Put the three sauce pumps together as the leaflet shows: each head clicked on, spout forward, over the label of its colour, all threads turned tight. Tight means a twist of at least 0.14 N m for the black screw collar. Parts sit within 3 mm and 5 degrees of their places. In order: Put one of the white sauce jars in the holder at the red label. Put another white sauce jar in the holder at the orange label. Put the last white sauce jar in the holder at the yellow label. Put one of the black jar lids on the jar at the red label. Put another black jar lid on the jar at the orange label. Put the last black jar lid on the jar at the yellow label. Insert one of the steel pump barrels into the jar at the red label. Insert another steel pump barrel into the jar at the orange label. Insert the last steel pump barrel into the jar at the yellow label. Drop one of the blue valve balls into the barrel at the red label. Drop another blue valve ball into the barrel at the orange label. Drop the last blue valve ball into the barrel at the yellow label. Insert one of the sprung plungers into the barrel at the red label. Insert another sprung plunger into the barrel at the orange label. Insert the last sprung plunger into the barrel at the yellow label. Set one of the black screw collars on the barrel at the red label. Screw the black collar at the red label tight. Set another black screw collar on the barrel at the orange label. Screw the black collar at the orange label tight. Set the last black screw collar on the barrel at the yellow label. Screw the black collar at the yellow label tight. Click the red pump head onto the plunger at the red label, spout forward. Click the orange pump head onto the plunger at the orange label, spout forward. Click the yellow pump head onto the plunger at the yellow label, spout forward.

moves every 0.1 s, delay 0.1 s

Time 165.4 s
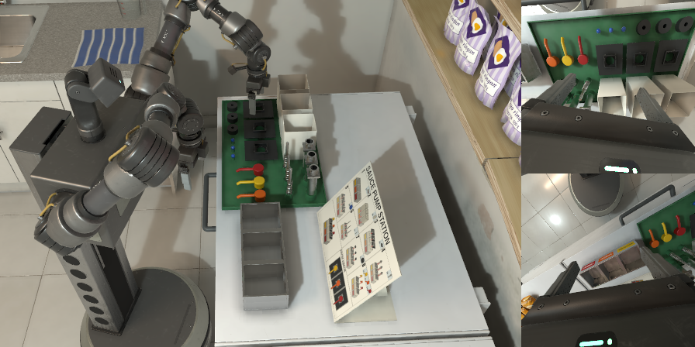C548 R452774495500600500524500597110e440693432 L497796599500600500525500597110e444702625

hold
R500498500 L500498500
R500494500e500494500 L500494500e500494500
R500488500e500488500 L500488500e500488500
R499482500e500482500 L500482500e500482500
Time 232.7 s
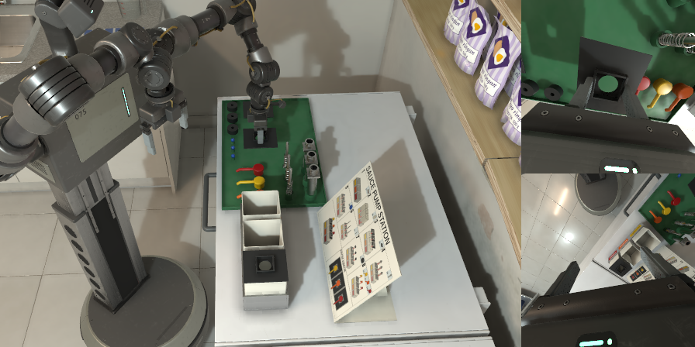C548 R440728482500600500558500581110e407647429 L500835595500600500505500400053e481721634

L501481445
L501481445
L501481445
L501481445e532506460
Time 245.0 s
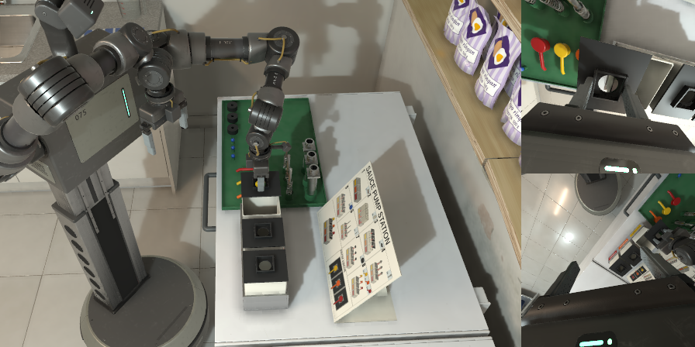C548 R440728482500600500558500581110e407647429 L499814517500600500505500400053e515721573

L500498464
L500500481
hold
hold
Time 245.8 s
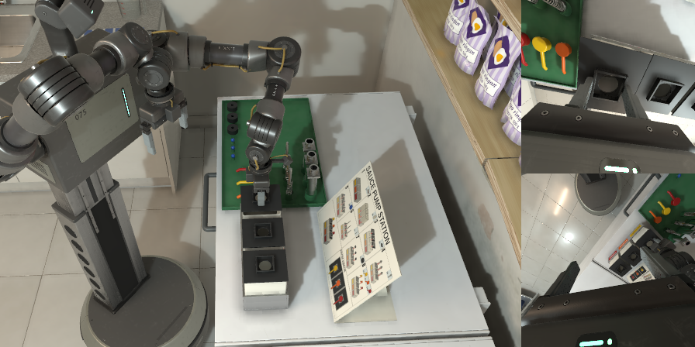C548 R440728482500600500558500581110e406647429 L500814505500600499505499400053e516719557

L499511501
L500513501
L500511501
L500507500
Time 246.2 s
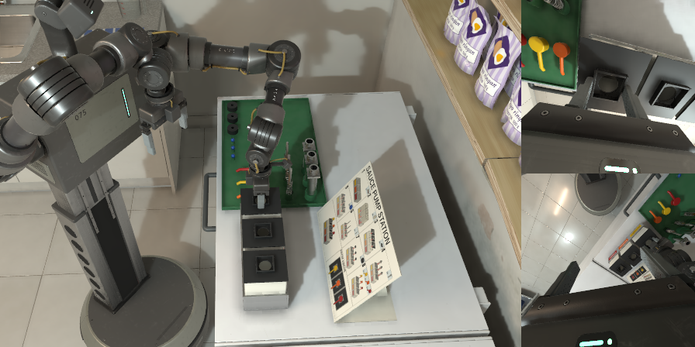C548 R440728482500600500558500581110e406647429 L499818505500600499505499400053e516722557

hold
hold
hold
L500500500500500500511
hold
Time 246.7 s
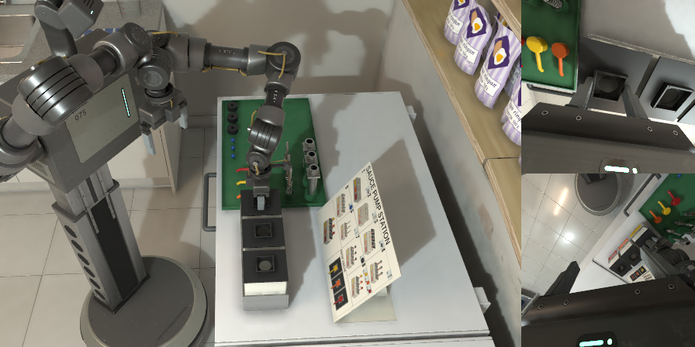C548 R440728482500600500558500581110e406647429 L499819505500600499505499400053e516723557

hold
hold
L500498500
L500489501
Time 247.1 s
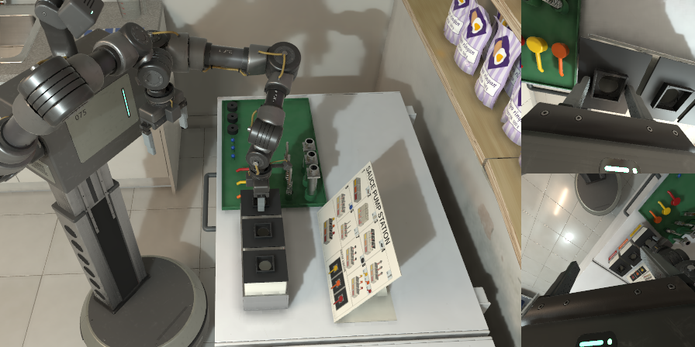C548 R440728482500600500558500581110e406647429 L499819505500600499505499400064e516723557

L503479503
L514475512
L527477522500500500488
L536488531
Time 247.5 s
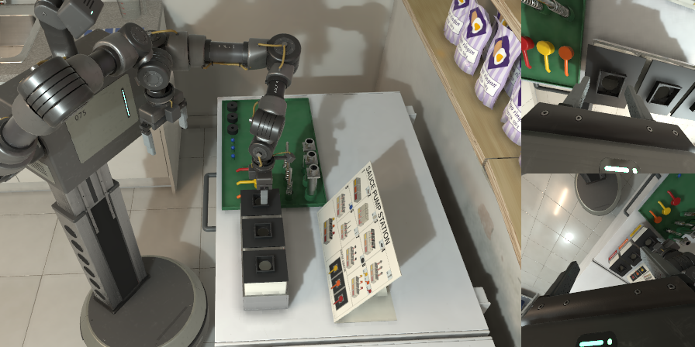C548 R440728482500600500558500581110e406647429 L503811508500600499505499400064e516719561

L540499535e497492536
L542505536e496496533
L542506534
L541506534501500499500
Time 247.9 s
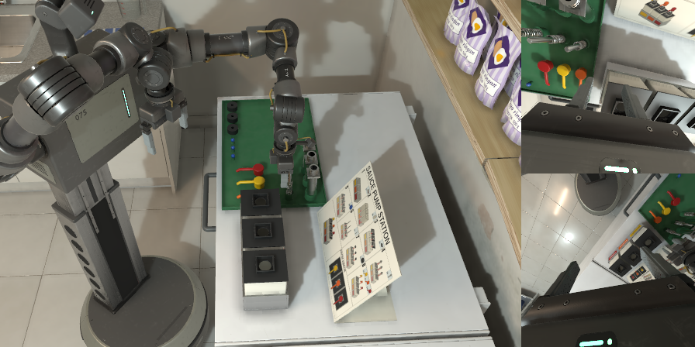C548 R440728483500600500558500581110e406647429 L520811522499600499505499400052e515715575

L540506534
L540506534
L539507533
L533506529
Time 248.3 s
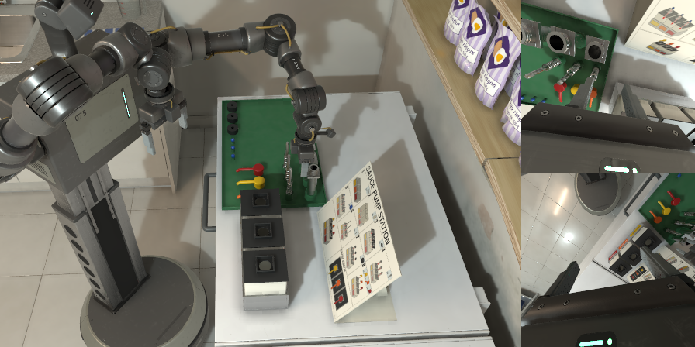C548 R440728482500600500558500581110e406647429 L537813536500600500505500400052e513716584

L525504521
L513501510
hold
hold
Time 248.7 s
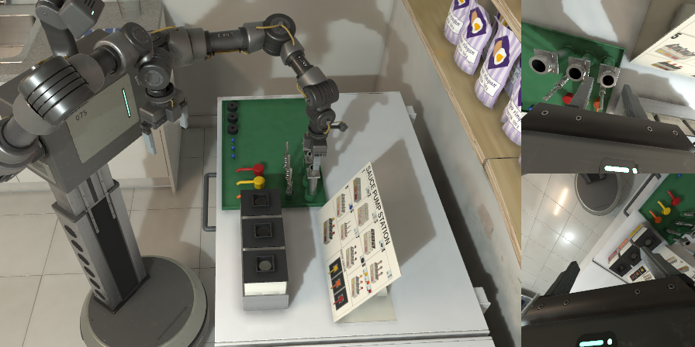C548 R440728483500600500558500581110e406647429 L546815543500600500505500400052e513717586

hold
L500512500
L500523500e503509492
L500525500
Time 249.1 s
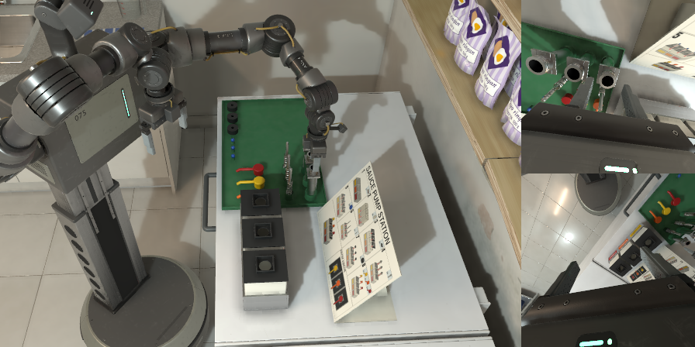C548 R440728482500600500558500581110e406647429 L546818543500600500505500400052e513718586

L500518500
L499511500
hold
hold
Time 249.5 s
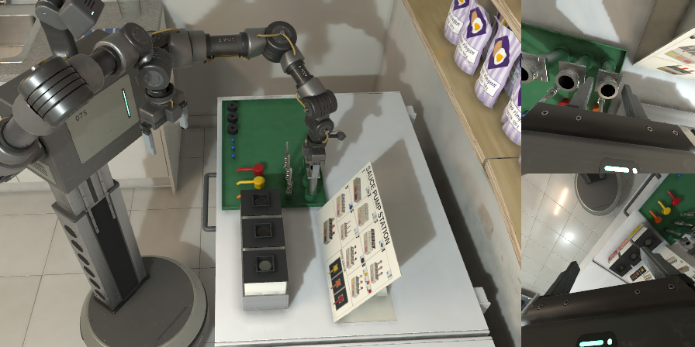C548 R440728482500600500558500581110e406647429 L546825543500600500505500400052e513722584

L500499500500500500476
hold
hold
hold
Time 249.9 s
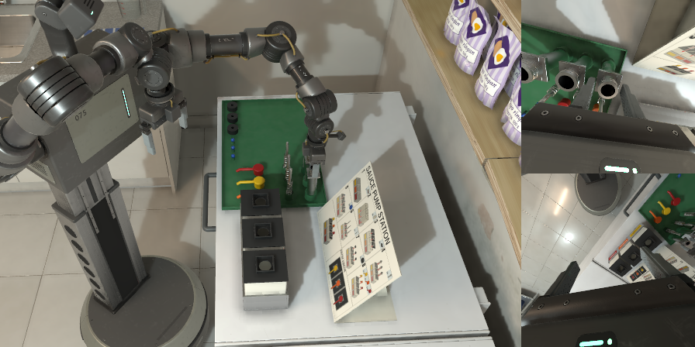C548 R440728482500600500558500581110e406647429 L546824543500600500505500400039e513722584

hold
hold
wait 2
L499487500
L499473500
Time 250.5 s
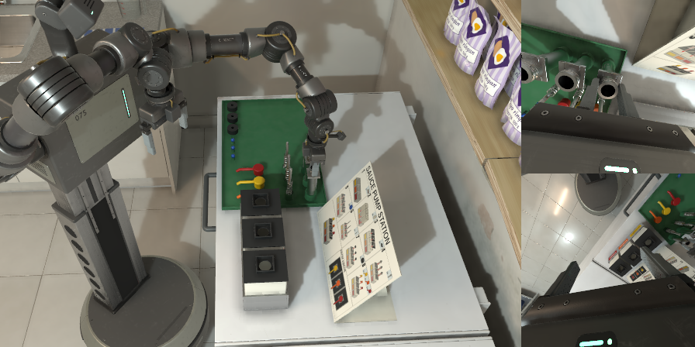C548 R440728482500600500558500581110e406647429 L546824543500600500505500400033e513722584

L499457497
L497450493
L491451480
L485460466e503477485
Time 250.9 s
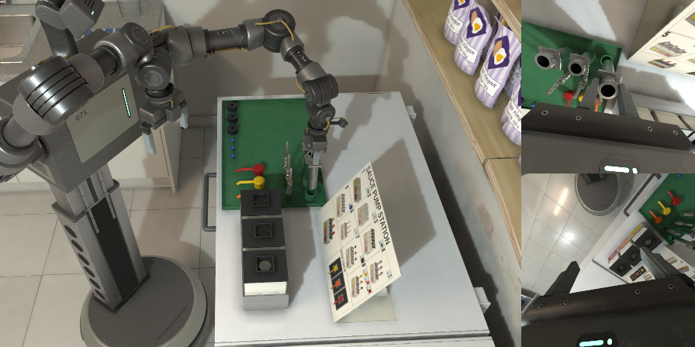C548 R440728483500600500558500581110e406647429 L545807541501600500505500400033e513714587

L481468455e505474473
L480472452e505476467
L480473451e503472465
L479474453e501475463
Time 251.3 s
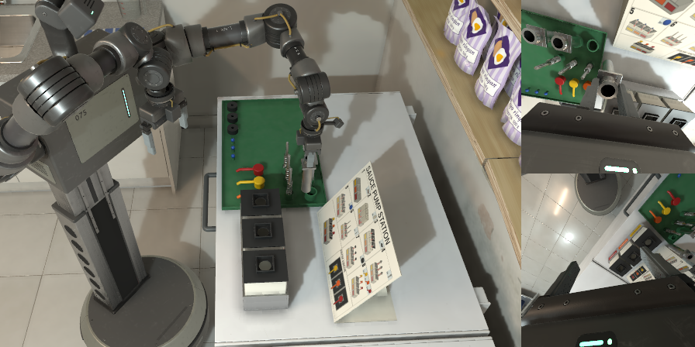C548 R440728482500600500558500581110e406647429 L537794524500600500505500400033e514704578

L479473453e500479462
L479473453e497476460
L479474452e495476458
L479476451e493480457
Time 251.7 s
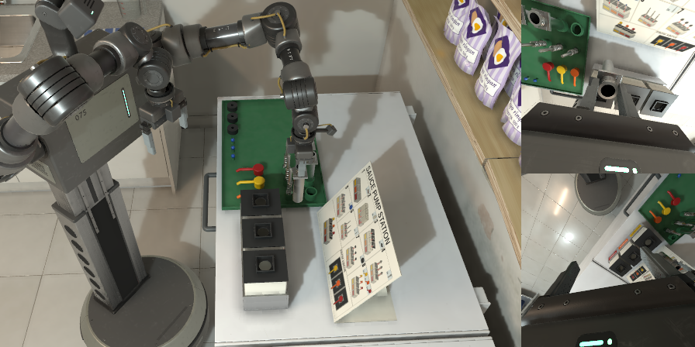C548 R440728483500600500558500581110e406647429 L529783504500600500505500400033e514695562

L479481449e492486456
L478486448e488484452
L478490448e486487451
L477492447e485494451
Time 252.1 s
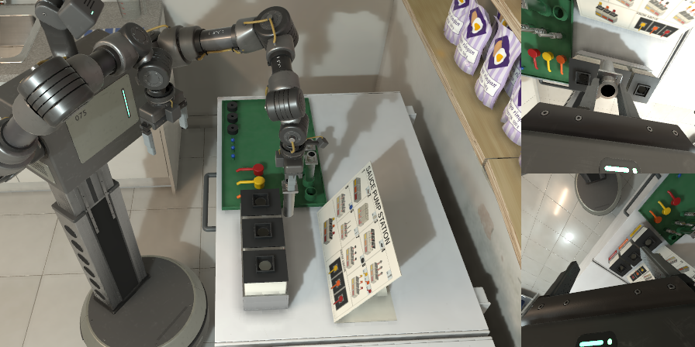C548 R440728482500600500558500581110e406647429 L520776483500600500505500400033e510687543

L477496447e484501451
L477500447e481504451
L478504448e478505451
L478507450e477510452
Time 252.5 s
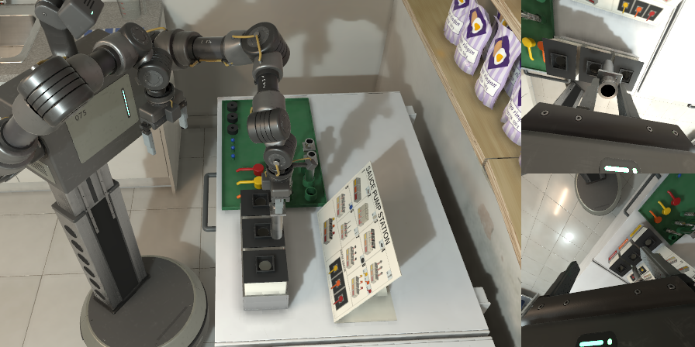C548 R440728482500600500558500581110e406647429 L510775461500600500505500400033e503686522

L481508457e479512460
L486507468e482509470
L494504484
hold
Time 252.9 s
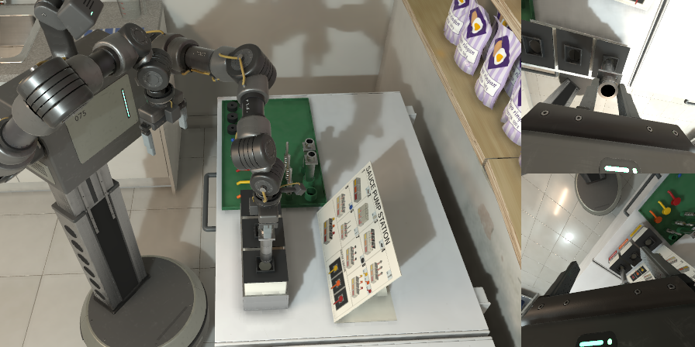C548 R440728482500600500558500581110e406647429 L503778445500600500505500400033e494690505

hold
L500499502500499500500
hold
hold
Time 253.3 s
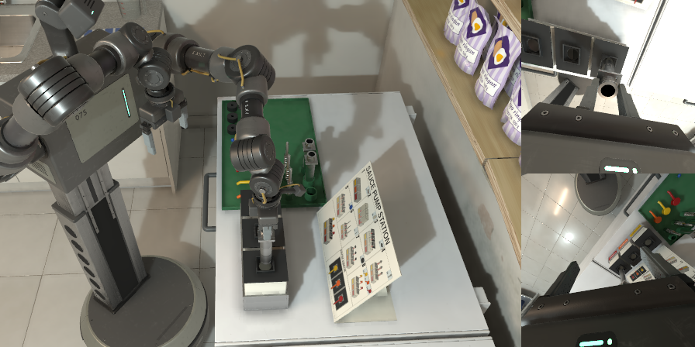C548 R440728483500600500558500581110e406647429 L503778445500600500505500400033e493691504

hold
hold
hold
hold
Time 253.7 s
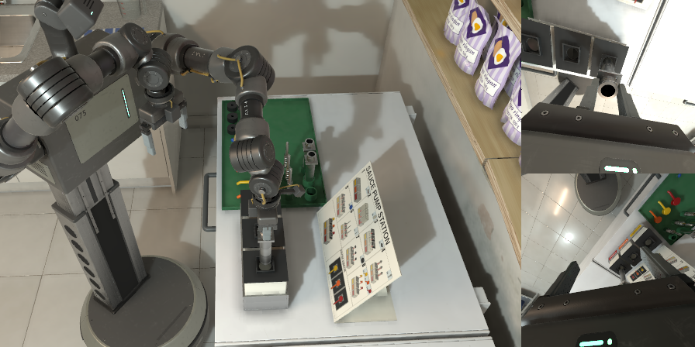C548 R440728482500600500558500581110e406647429 L503778445500600500506500400033e493691503

hold
hold
hold
L499507501
L498515501500501500500
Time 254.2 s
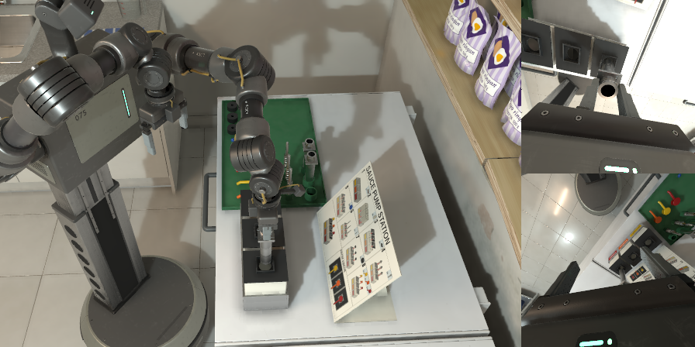C548 R440728482500600500558500581110e406647429 L503778445500600500506500400033e493691503

L499524501
L500530500
L500539500
L500547500
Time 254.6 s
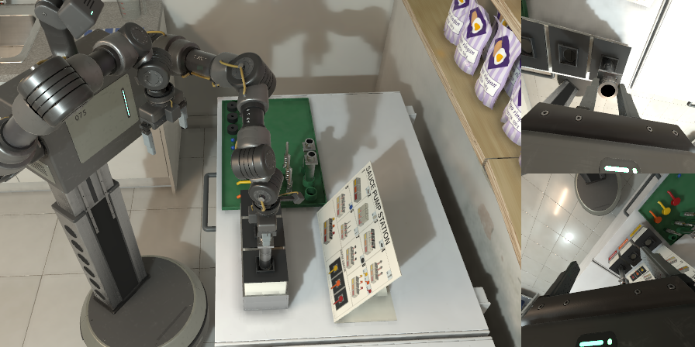C548 R440728482500600500558500581110e406647429 L503787445500600500505500400033e494697503

L499551500
L499547500
L499535500
L500522500
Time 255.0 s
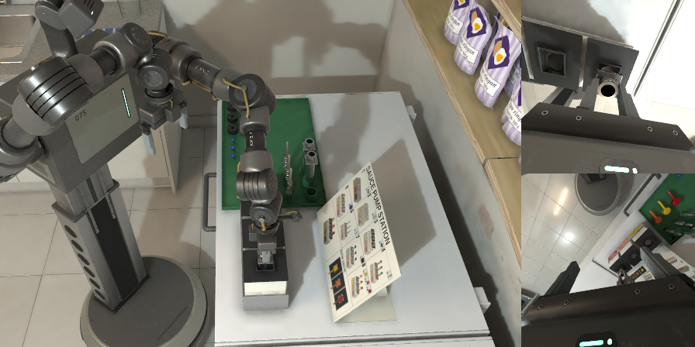C548 R440728482500600500558500581110e406647429 L503807445500600501505501400033e494711500

L500513500
L499511501
hold
L500502500
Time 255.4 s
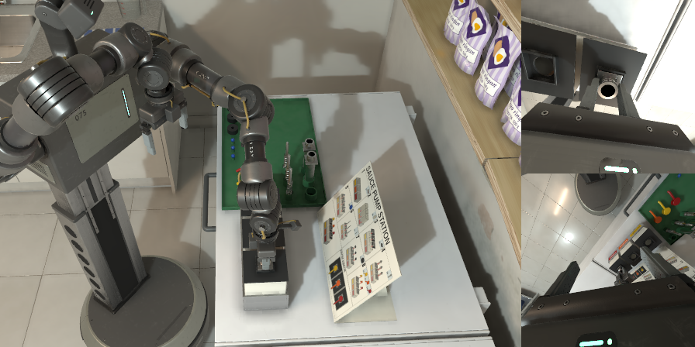C548 R440728482500600500558500581110e406647429 L503815445500600500505500400033e494717499

hold
hold
L500500500500500500513
hold
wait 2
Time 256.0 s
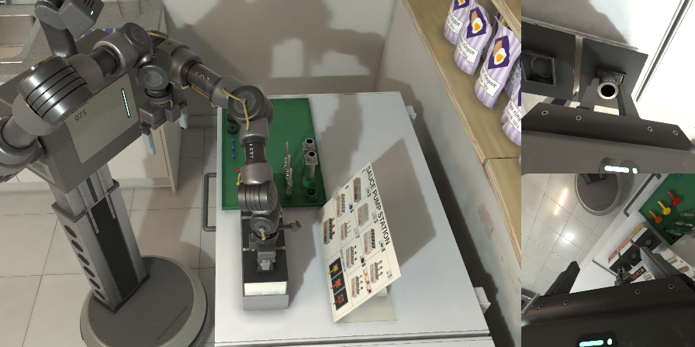C548 R440728482500600500558500581110e406647429 L503816445500600500505500400037e493717499

L499498500
L500487501
L501476504
L506471517
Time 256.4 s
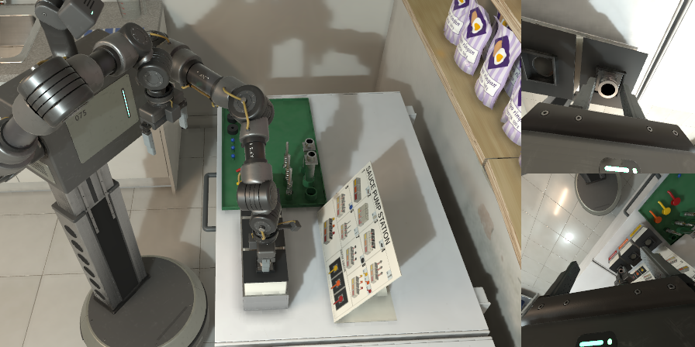C548 R440728482500600500558500581110e406647429 L503814445500600500505500400046e494716499

L511474533500500500507e523474534
L517486546e526480542
L519498553e526488547
L520504555
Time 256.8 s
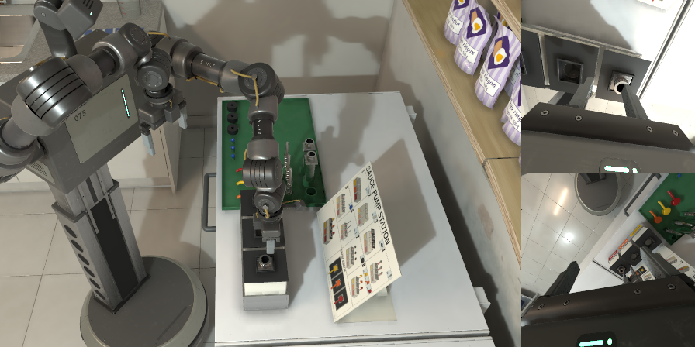C548 R440728482500600500558500581110e406647429 L507804457501600500505500400053e502706511

L519504553
L519506553
L518506553
L518505553
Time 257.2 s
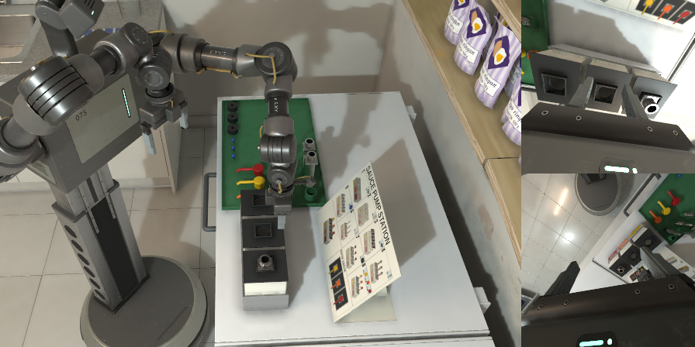C548 R440728482500600500558500581110e406647429 L515806479501600500505500400053e511705532

L519505554
L519506554
L519506554e504506550
L520505553
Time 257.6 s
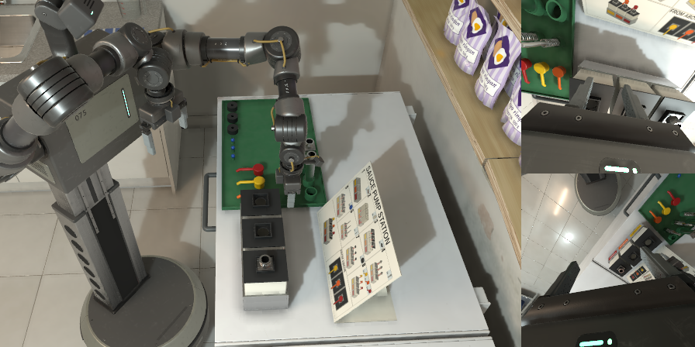C548 R440728482500600500558500581110e406647429 L523808501500600500505500400053e515706552

L519505553
L519505553e496510549
L519506554
L519506554
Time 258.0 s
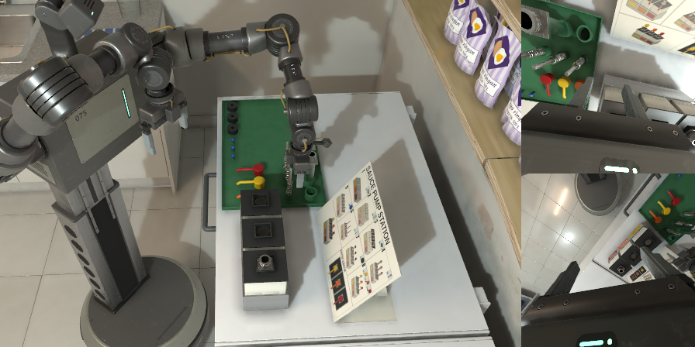C548 R440728482500600500558500581110e406647429 L532811523500600500505500400053e515709573

L519505553
L519506553e490508538
L518505552e489509535
L515504543
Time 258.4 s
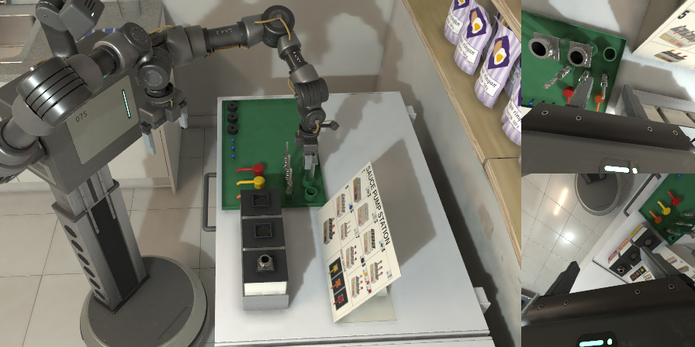C548 R440728482500600500558500581110e406647429 L540813546500600500505500400053e512712590

L511504532
L507501517
L502500505
hold
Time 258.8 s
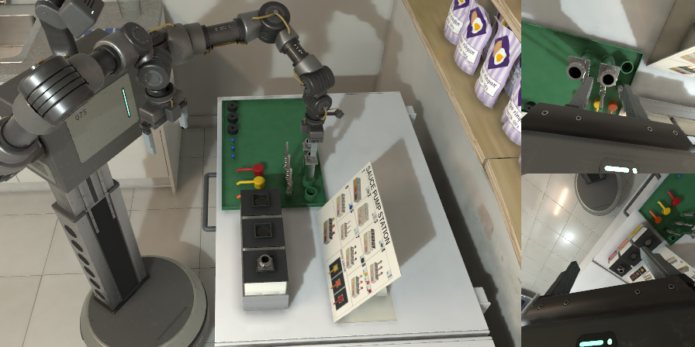C548 R440728483500600500558500581110e406647429 L545815560500600500505500400053e509714598

hold
hold
hold
L500512500
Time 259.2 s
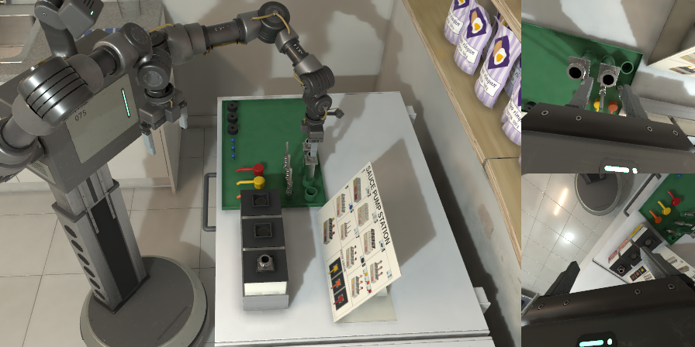C548 R440728482500600500558500581110e406647429 L545815560500600500505500400053e509714598

L500523500
L500525500
L501519499
L500510499
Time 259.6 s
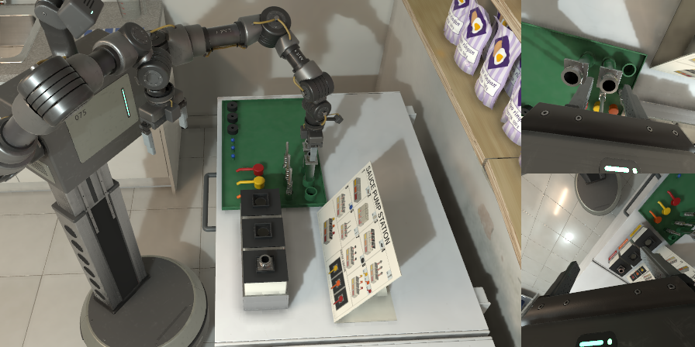C548 R440728482500600500558500581110e406647429 L545822560500600500505500400053e510718596

L499503500
hold
L499499500500500500476
L500500500
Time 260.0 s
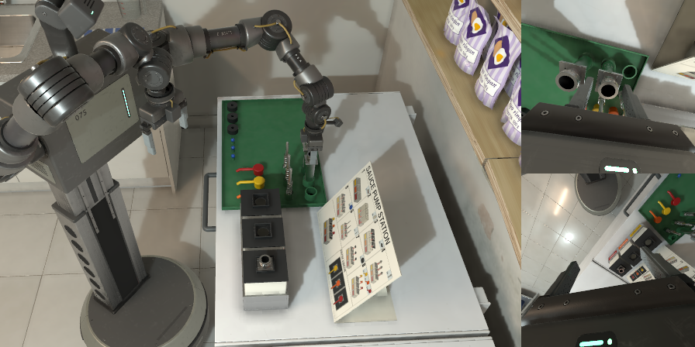C548 R440728482500600500558500581110e406647429 L545824560500600500505500400053e510719595

hold
hold
hold
hold
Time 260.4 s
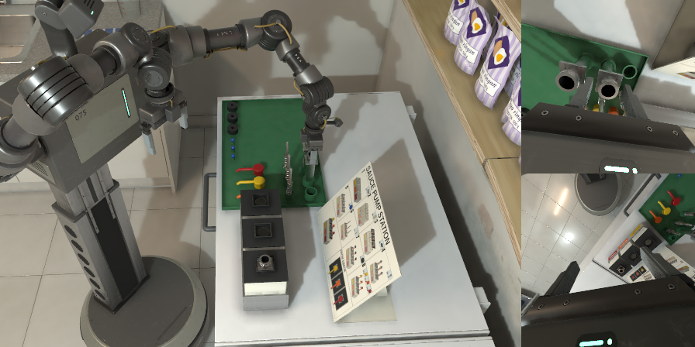C548 R440728482500600500558500581110e406647429 L545825560500600500505500400047e510719595

hold
hold
L499499500500500500495
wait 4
L500499499
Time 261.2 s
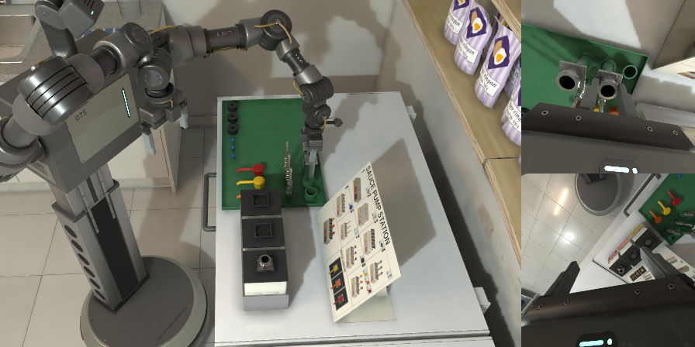C548 R440728482500600500558500581110e406647429 L545825560500600500505500400033e510719595

hold
L500499499
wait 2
L500487500
L500474500
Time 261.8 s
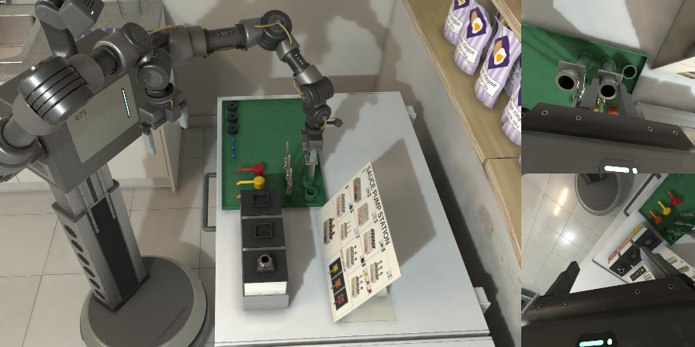C548 R440728482500600500558500581110e406647429 L545825560500600500505500400033e510719595

L499459499
L497450496
L493448488e497474504
L489451478e499476499
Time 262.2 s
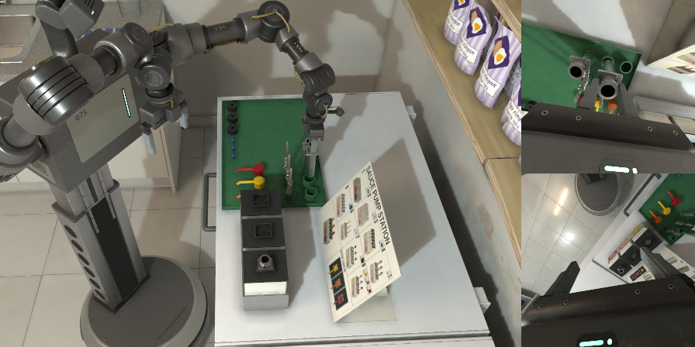C548 R440728482500600500558500581110e406647429 L545810559501600500505500400033e508712599

L486454472e501476492
L485455469e502477488
L484456468e502471484
L483460466e501466481
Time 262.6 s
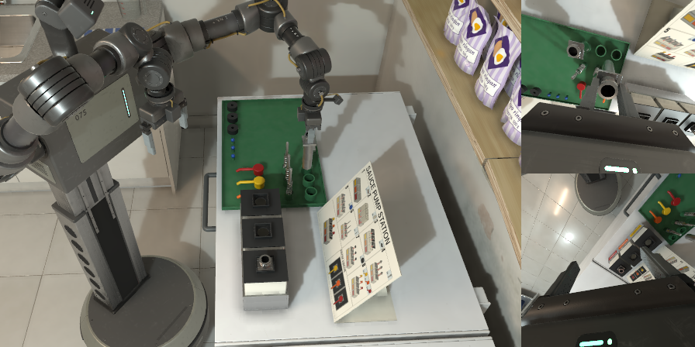C548 R440728482500600500558500581110e406647429 L540790549501600500505500400033e508702597

L480470461500499500500e503469473
L477482455e505479468
L475490451e507487464
L475494450e507492462
